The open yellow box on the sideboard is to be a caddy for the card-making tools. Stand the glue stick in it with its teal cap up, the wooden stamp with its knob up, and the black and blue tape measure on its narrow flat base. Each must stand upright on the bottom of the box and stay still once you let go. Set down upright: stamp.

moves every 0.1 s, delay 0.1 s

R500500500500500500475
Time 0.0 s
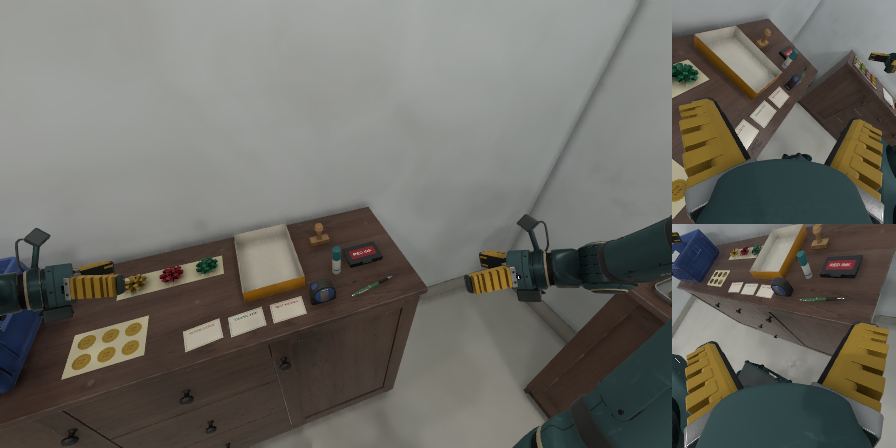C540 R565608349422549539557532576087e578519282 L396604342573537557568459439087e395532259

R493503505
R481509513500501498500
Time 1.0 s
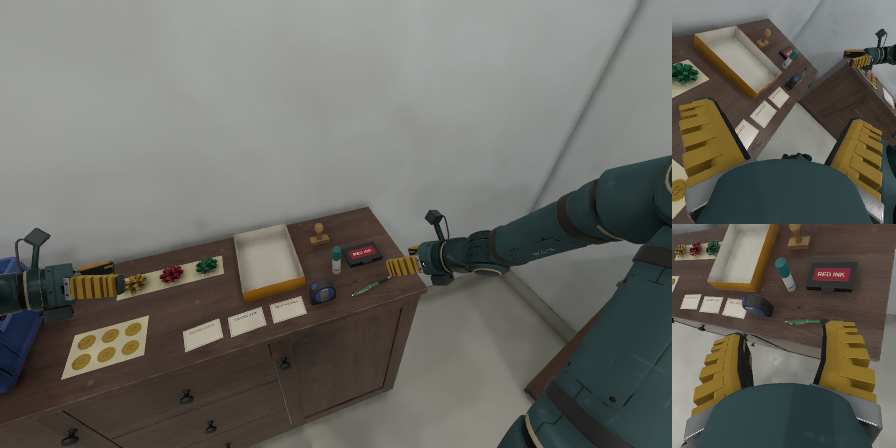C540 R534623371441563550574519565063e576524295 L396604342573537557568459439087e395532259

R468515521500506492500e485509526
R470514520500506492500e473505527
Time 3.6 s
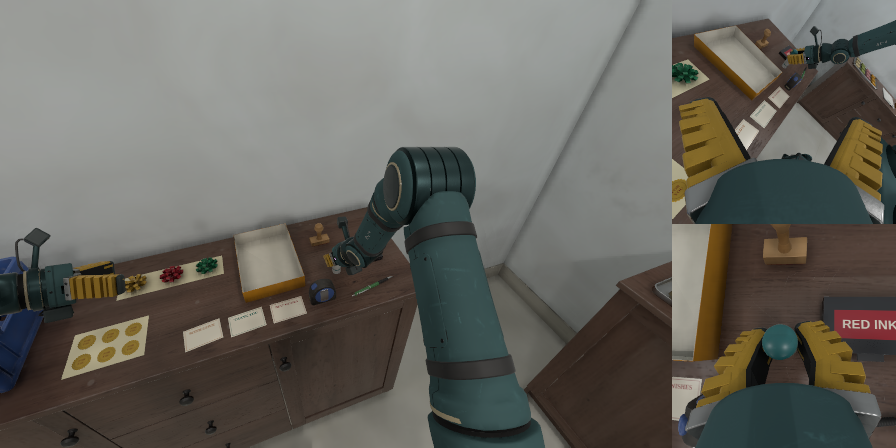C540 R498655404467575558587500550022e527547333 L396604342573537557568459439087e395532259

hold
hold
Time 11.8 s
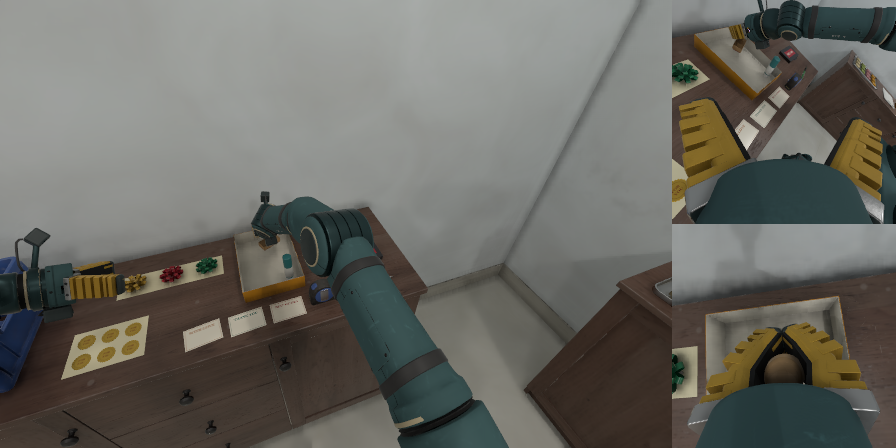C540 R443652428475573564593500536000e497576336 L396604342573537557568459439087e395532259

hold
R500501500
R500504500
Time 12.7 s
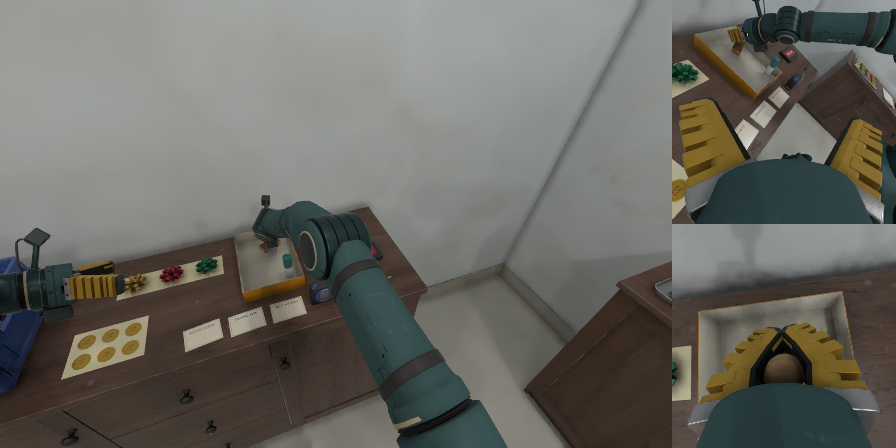C540 R443655428475573564593500536000e497578336 L396604342573537557568459439087e395532259

R500505500
R500505500
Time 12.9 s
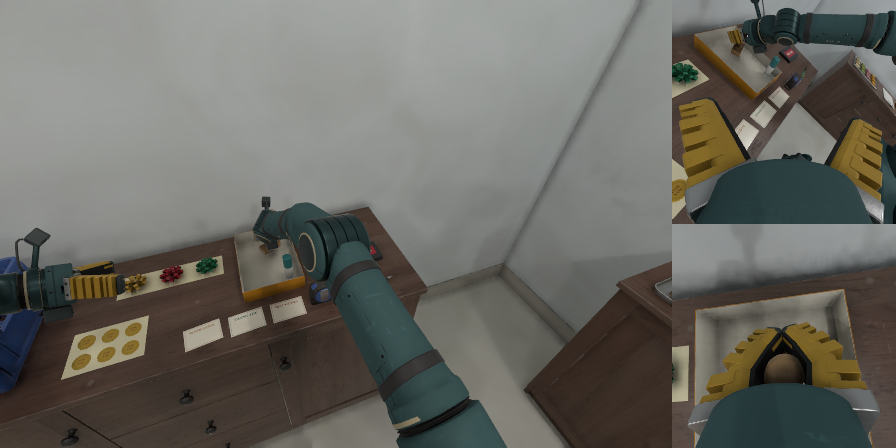C540 R443656428475573564593500536000e497579336 L396604342573537557568459439087e395532259

R500506500
R500506500
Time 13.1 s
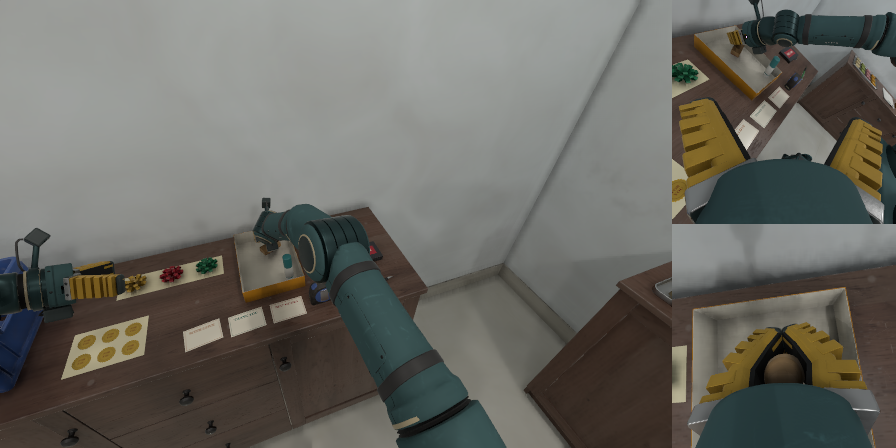C540 R443657428475573564593500536000e496580336 L396604342573537557568459439087e395532259

R501505500
R501505500
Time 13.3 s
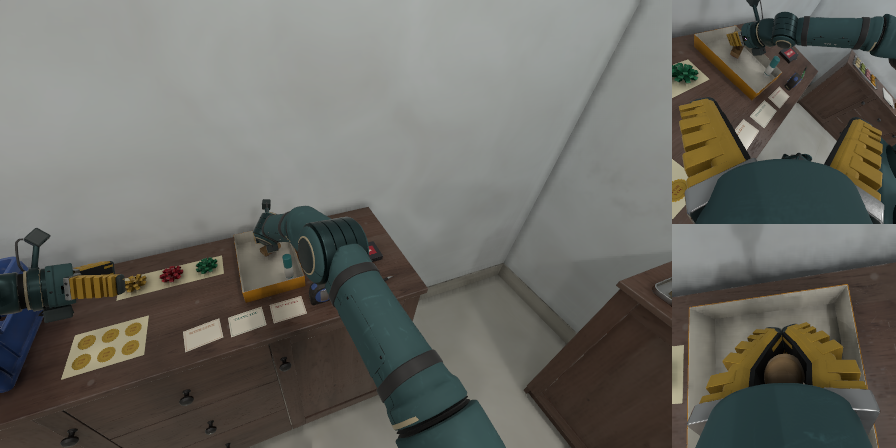C540 R443658428475573564593500536000e496581337 L396604342573537557568459439087e395532259

R500505500
R500506500
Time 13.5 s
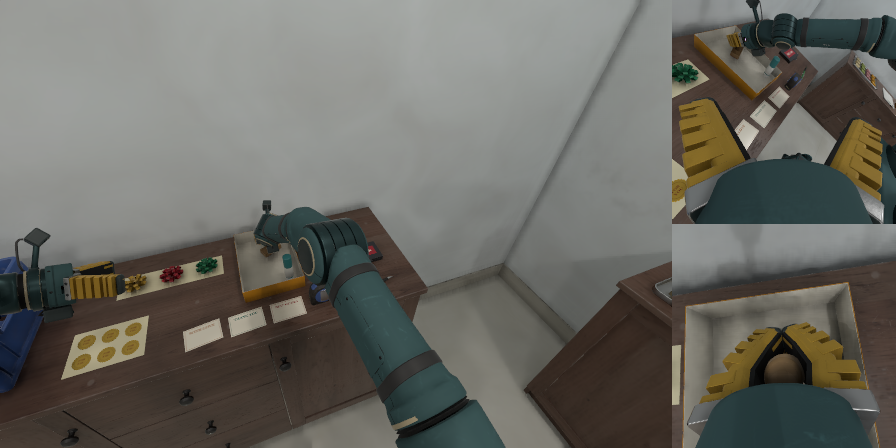C540 R443659428475573564593500536000e496581337 L396604342573537557568459439087e395532259

R500504500
R500502500
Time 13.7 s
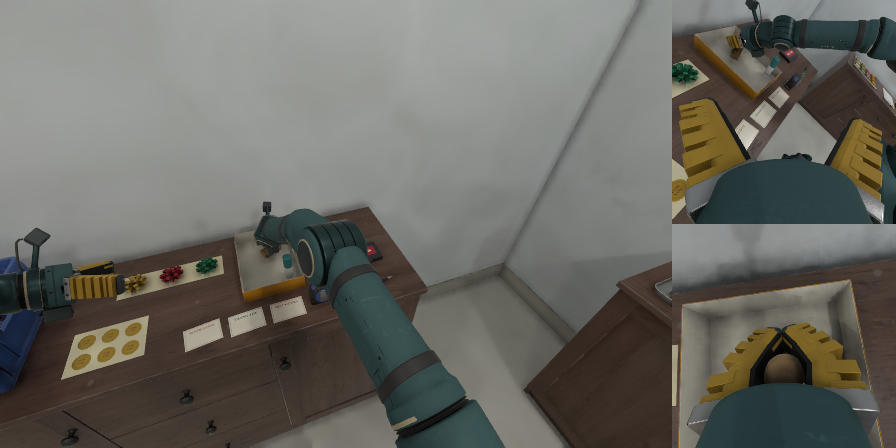C540 R443661428475573564593500536000e496582337 L396604342573537557568459439087e395532259

hold
hold
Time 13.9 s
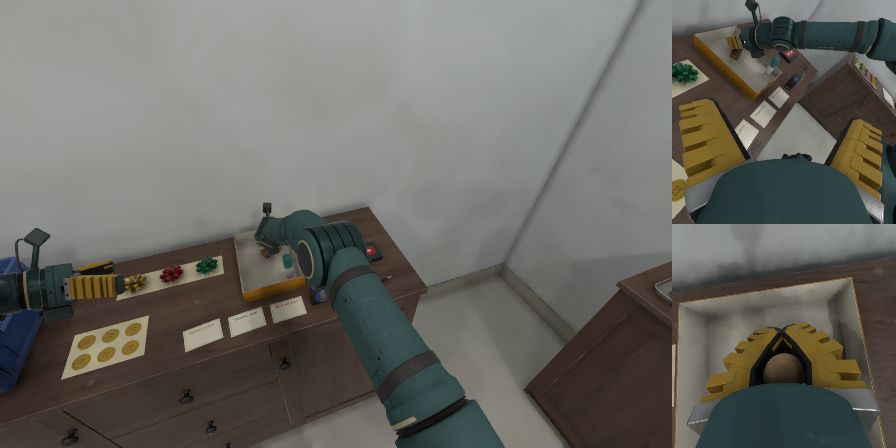C540 R443661428475573564593500536000e496583337 L396604342573537557568459439087e395532259

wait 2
R500500500500500500540
R500500500500500500540
R500500500500500500540
R500500500500500500540
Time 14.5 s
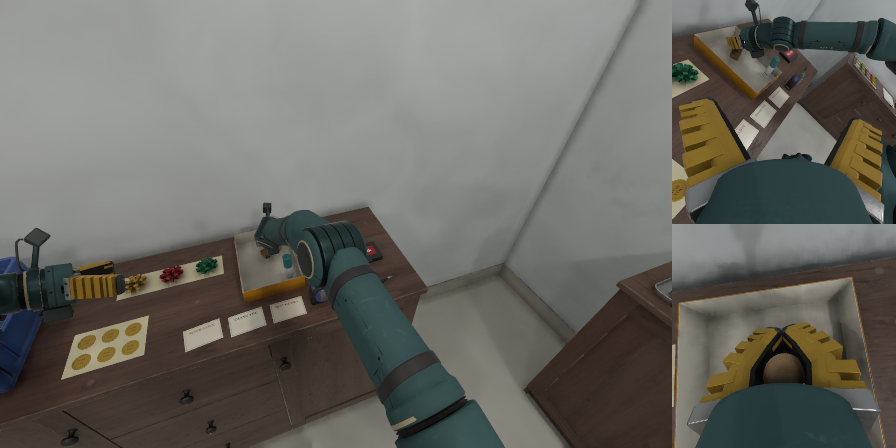C540 R443661428475573564593500536000e496583337 L396604342573537557568459439087e395532259

R500500500500500500539
hold
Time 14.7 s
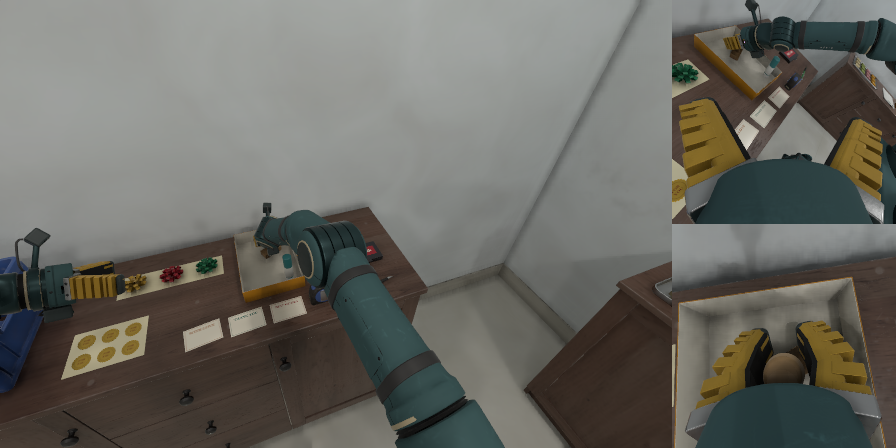C540 R443661428475573564593500536039e496583337 L396604342573537557568459439087e395532259

hold
hold
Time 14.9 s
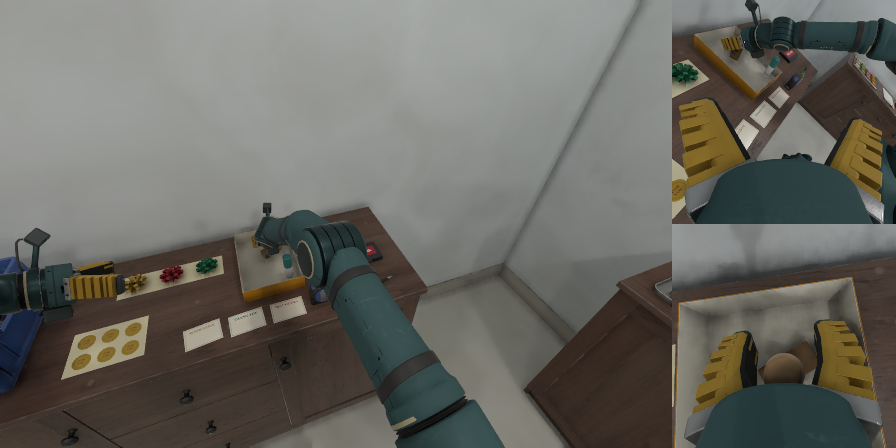C540 R443661428475573564593500536054e496583337 L396604342573537557568459439087e395532259

R502485495 L513507505500501501475
R505468489 L528514511501503503500
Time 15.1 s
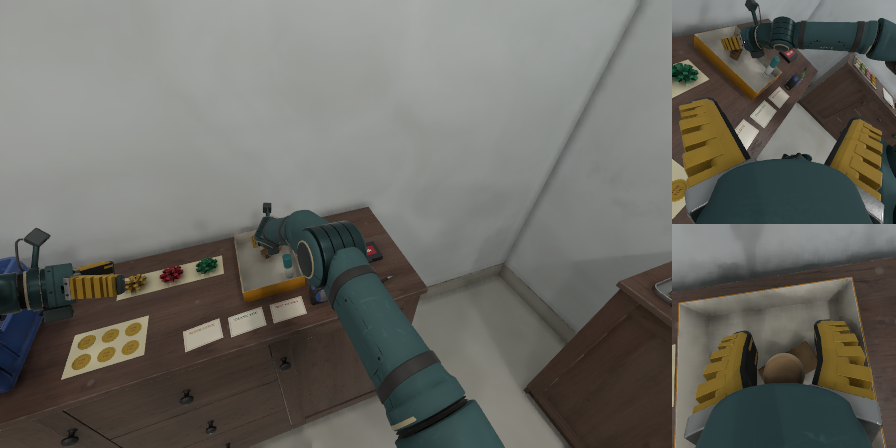C540 R443661428475573564593500536054e496583337 L396604342573537557568459439087e395532259

R508454484 L541519516501506506500
R514454481500501500500 L544522517501508509500
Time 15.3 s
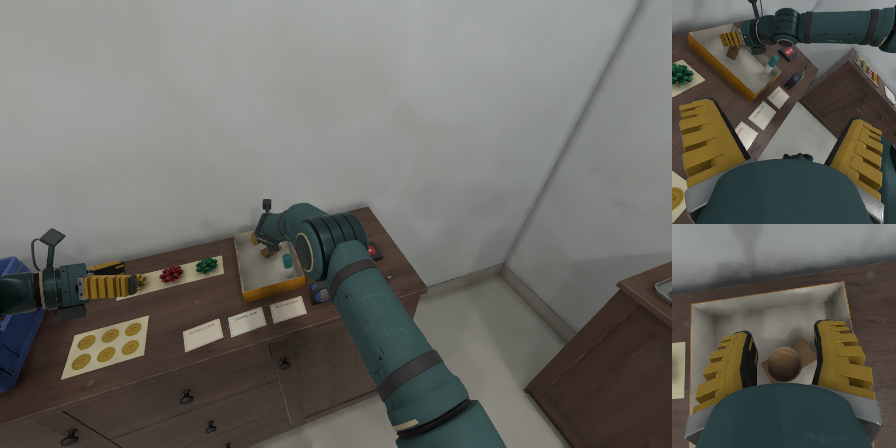C540 R444654426475573564593500536054e496575335 L402607344574538556567461437084e396533261

R523456479 L548524519502510510500
R534463476500502499534 L548524519502510511500
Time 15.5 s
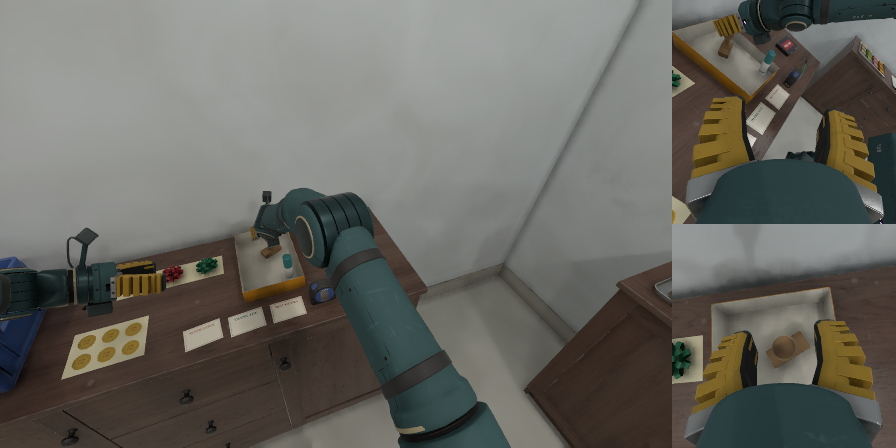C540 R446645422475572564593500536054e497563332 L411611348575542552566466433063e398534265

R543476476 L546523518502509511500
R548485477500502500500 L547523518502510511500
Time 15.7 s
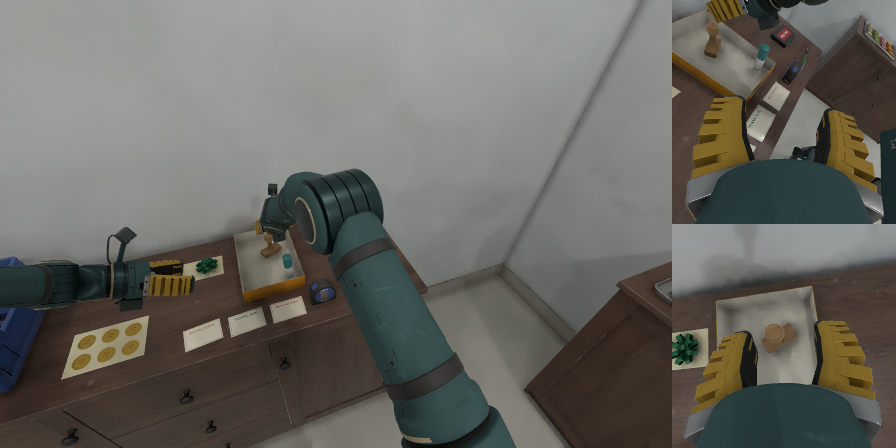C540 R453637417476572565594500534054e498551326 L421616352575547546563472427063e401535271

R552492478500503500500 L547523519502510511500
R552494478e493479477 L546523519502510511500
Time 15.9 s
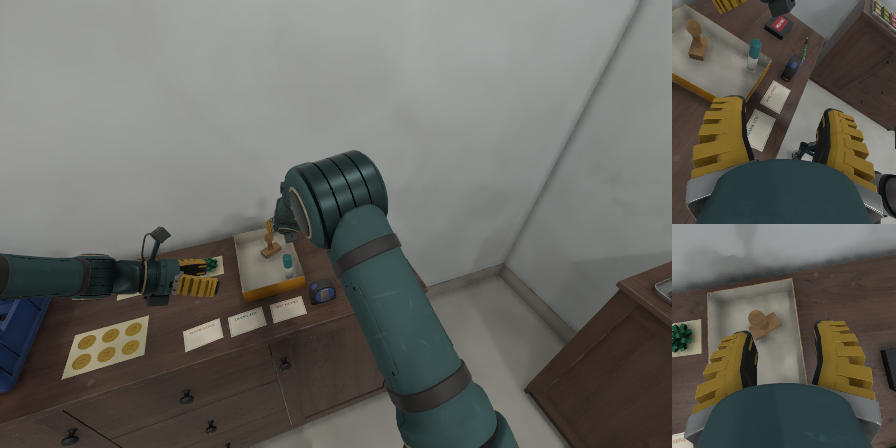C540 R464633413477572565594500533054e497543320 L431622356574552542559478422063e404537276

R554493478500502500500e501481482 L548523519502510511500
R554494478500503500500e505482485 L548523519502510511500
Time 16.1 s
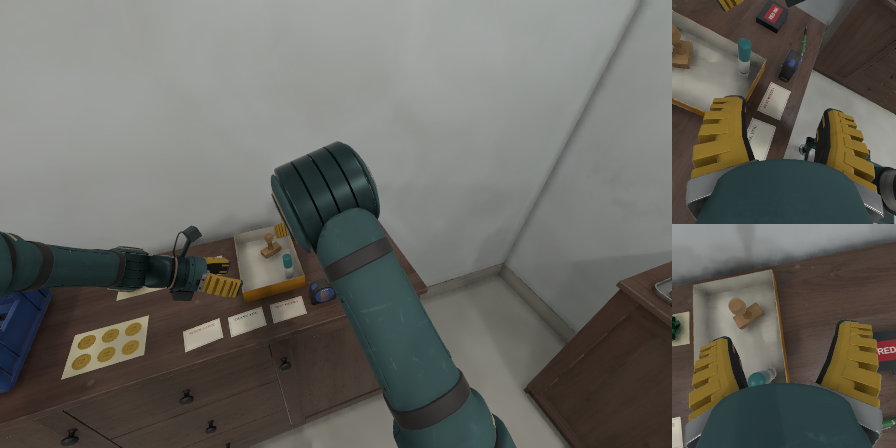C540 R474632408478572566595500532086e495539315 L441626360573558537554483418063e409539282

R552494479 L547523518502510510500
R552494479501502500500 L546524518503510510500
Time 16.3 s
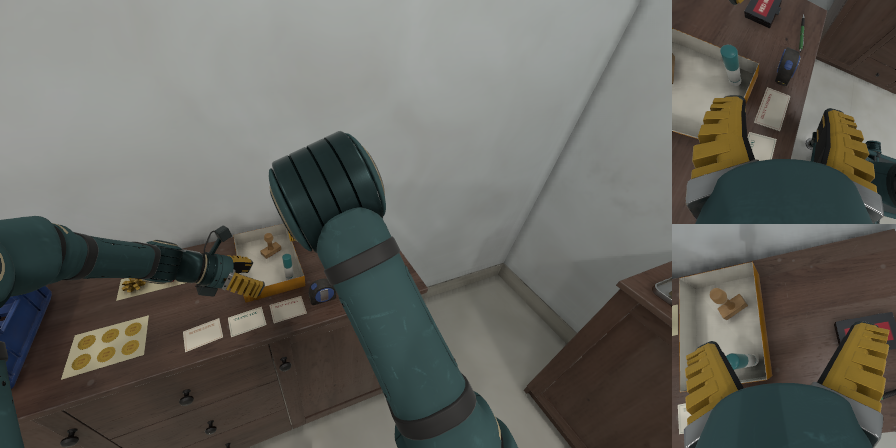C540 R486630403479572566595500530087e496535311 L451631365571563532549489414063e414542288

R553494479501502500500 L545525518503509510500
R553494478500502500500 L542525517502508510500
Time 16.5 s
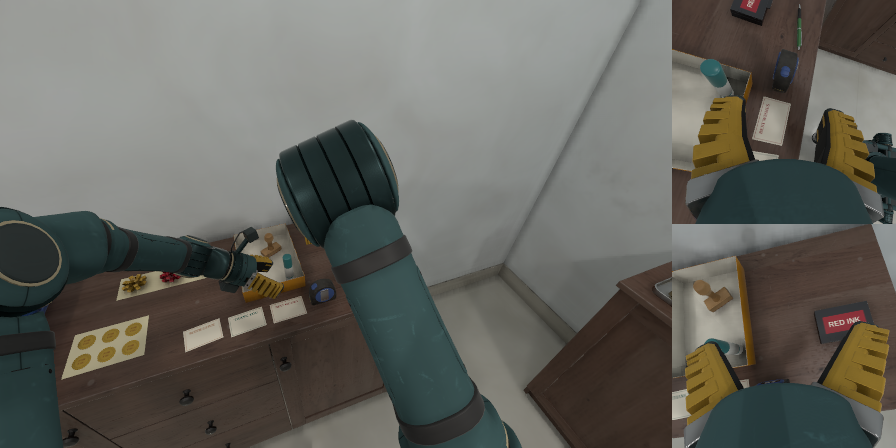C540 R497629399480571567596500529087e498532309 L462637369568568528543494410063e421545295

R553494478500502500500 L536524514501506507500
R553494479500502500500 L527521510501503504500
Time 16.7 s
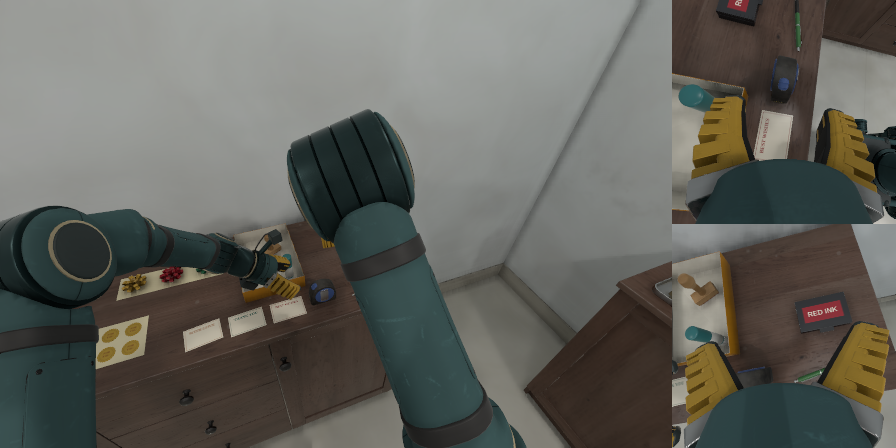C540 R508627394480571568596500528087e502528308 L471642372565572524537498407063e429549300

R550494479500502499500 L513513505
R548494480500502500500
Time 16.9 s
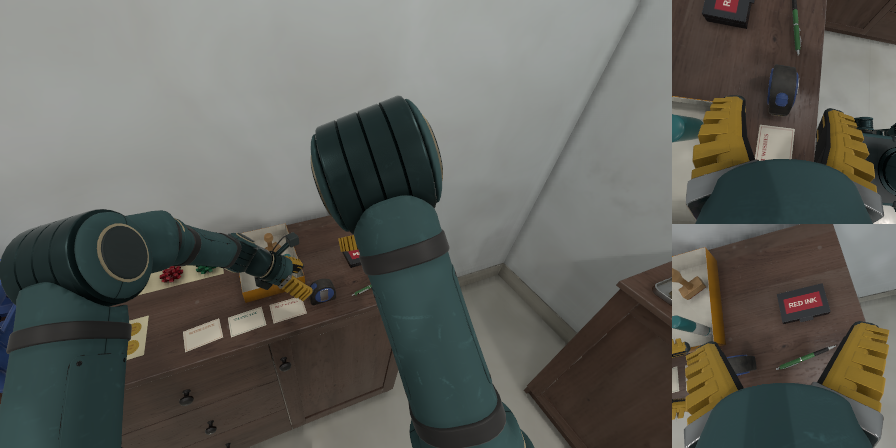C540 R519626389481571568597500526087e507526307 L477647375563574523534500406063e433553303

R539495484e520492498
R530497488e515495499
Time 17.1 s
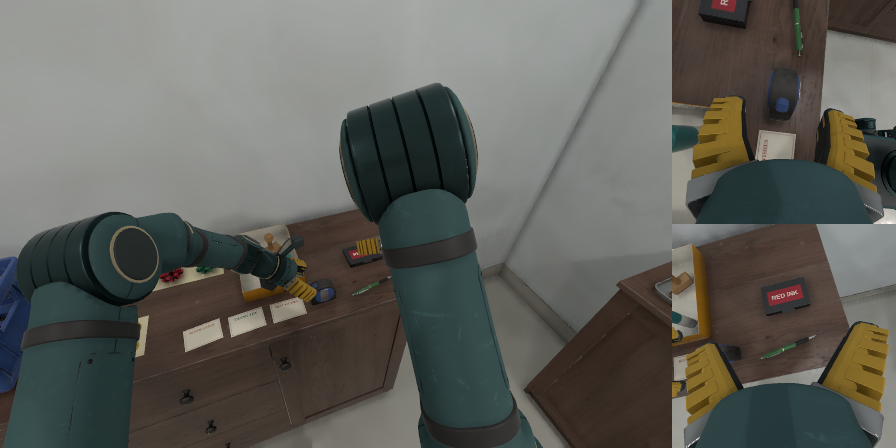C540 R530625385482571568597500525087e514523306 L478648375563574523534500406063e434554304

R516498494500500499500e509497499
L500500500
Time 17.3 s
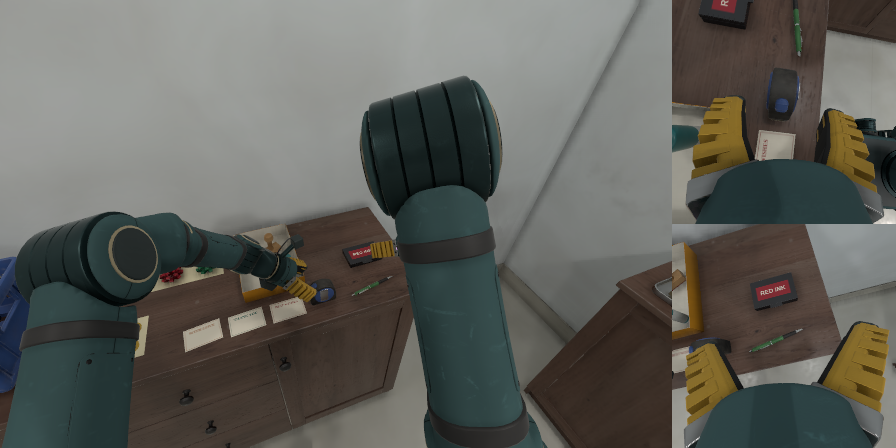C540 R536624382482571569597501524087e517522306 L478648375563574523535500406063e434553304

R500500500
hold
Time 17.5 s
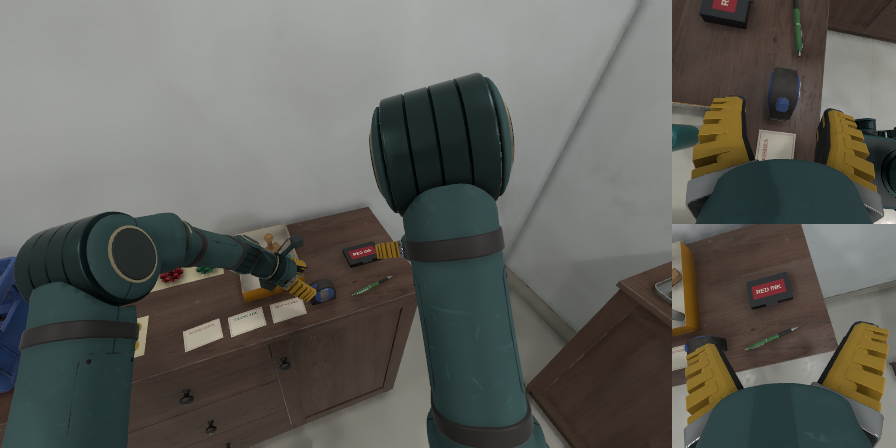C540 R538623382483571569597500524087e518521306 L478648375563574523535500406063e434553304

L501502501
L509510504
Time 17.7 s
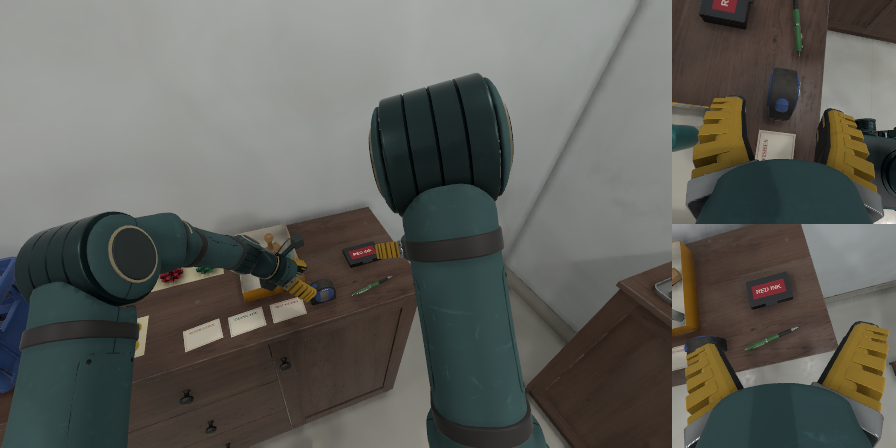C540 R538624382483571569597500524087e518522306 L478648375563574523535500406063e434553304

L518519507500501500500
L522523508
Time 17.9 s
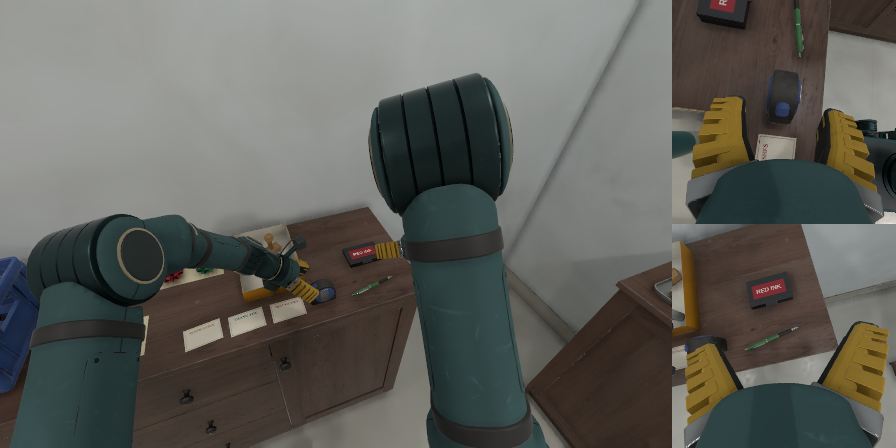C540 R538623382483571569597500524087e518522306 L480651376563574523534500406063e435555305

L520523507
L515518505
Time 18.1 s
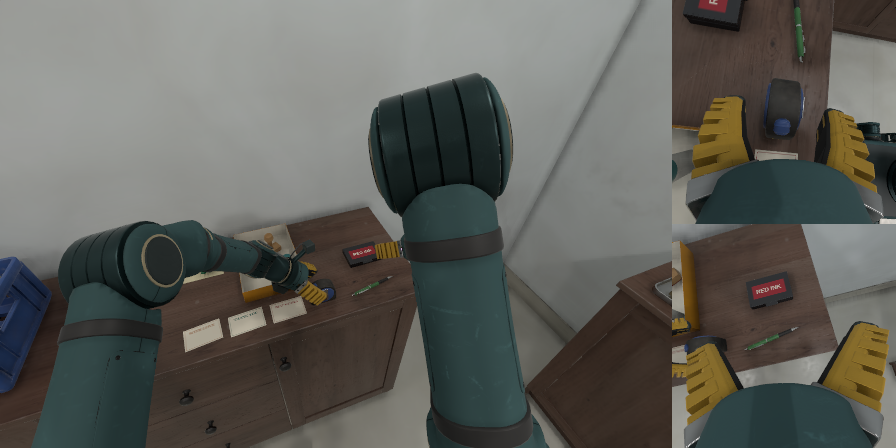C540 R538624382483571569597500524087e518521306 L485656378563574522534500406063e438560307

L510512504500500500460
L506506503500500500460
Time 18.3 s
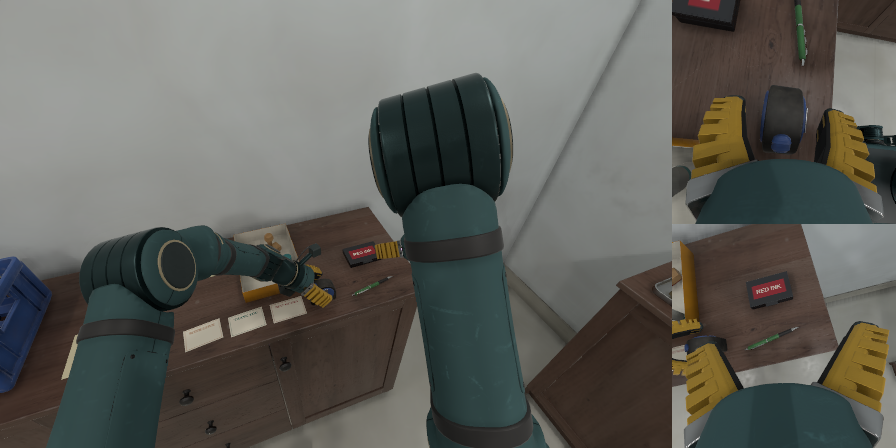C540 R538624382483571569597500524087e518522306 L488659379563574522534500406063e440564309

L503503501500500500460
hold
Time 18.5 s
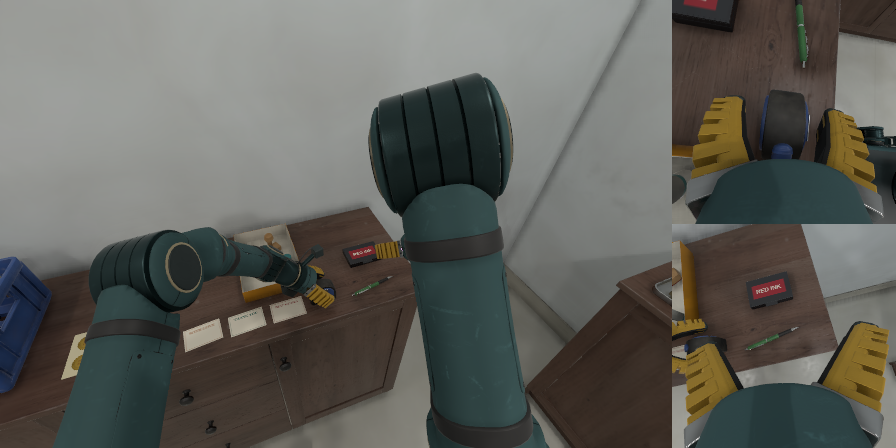C540 R538624382483571569597500524087e518522306 L489660379563574522534500406063e441565310

L500500500500500500460
L500500500500500500465
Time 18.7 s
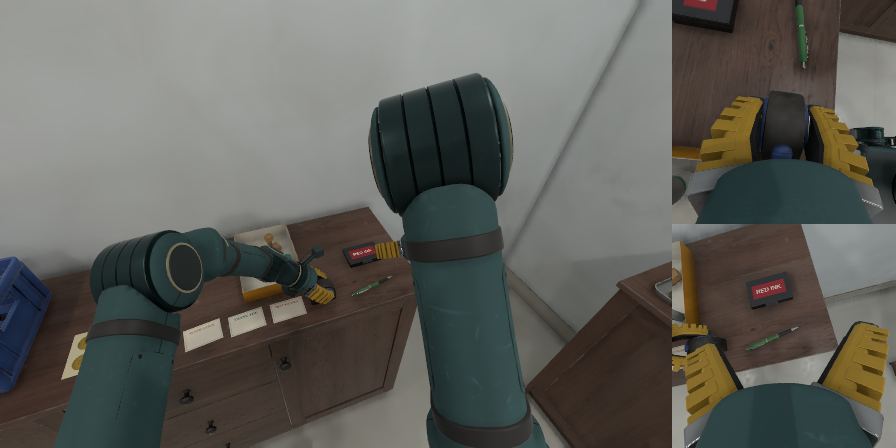C540 R538624382483571569597500524087e518522306 L489660379563574522534500406031e441565310

hold
hold
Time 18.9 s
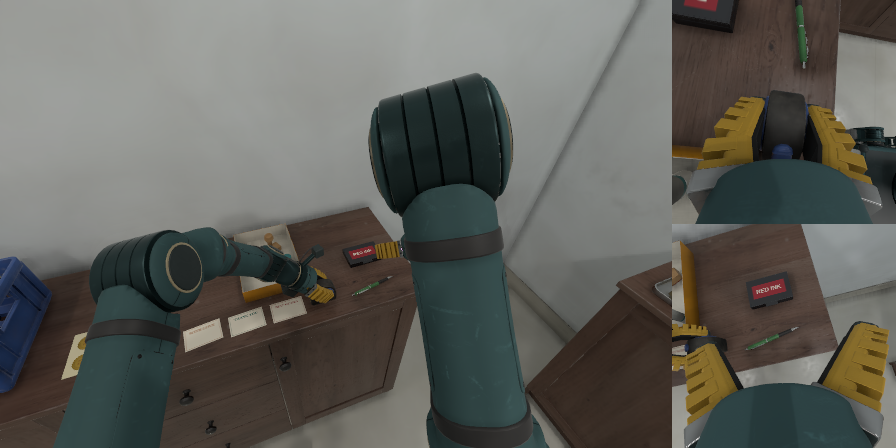C540 R538624382483571569597500524087e518522306 L489660379563574522534500406030e441565310

hold
hold
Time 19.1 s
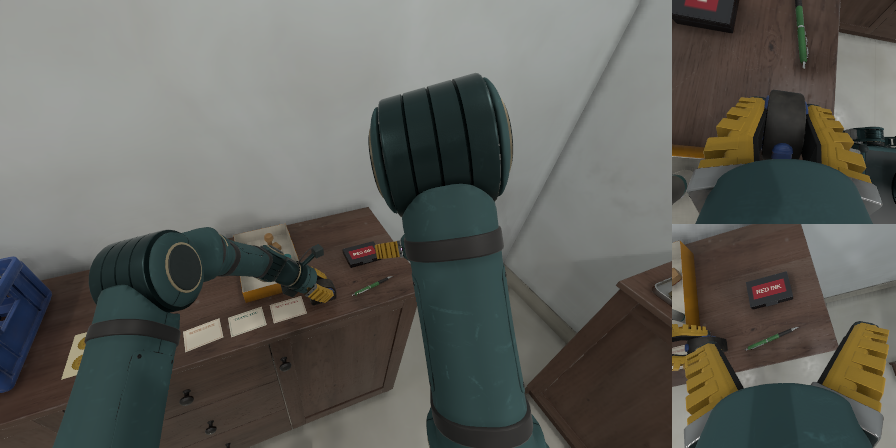C540 R538624382483571569597500524087e518522306 L489660379563574522534500406029e441565310

L500489500
L500474500500499500500
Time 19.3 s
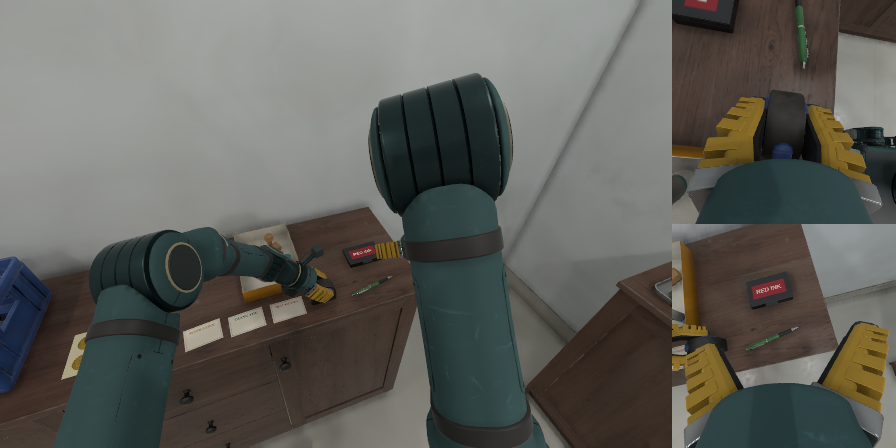C540 R538624382483571569597500524087e518522306 L489660379563574522534499406029e441565310

L499458501500496500500
L495451502500493500500
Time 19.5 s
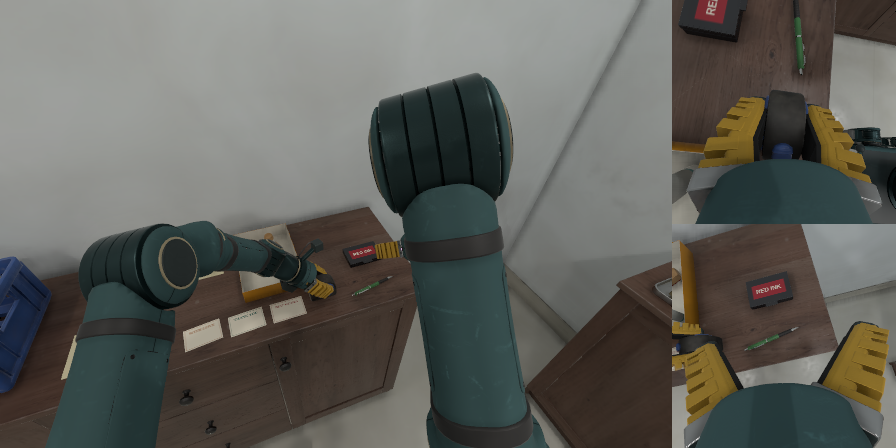C540 R538624382483571568597500524087e518521306 L489653379563574523535499406029e441561309

L486450506500491500500
L475456511500490500500
